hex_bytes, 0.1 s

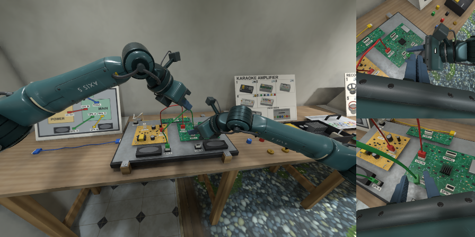R 68 302 415, -51 62 60, 73 -6 68, 33. L 32 170 375, 57 70 42, 60 0 -80, 2. Base. Camera 411, 0 51 86, 100 0 0

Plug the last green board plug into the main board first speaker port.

80980C80C800800800B38800800800800800800FF3800800800
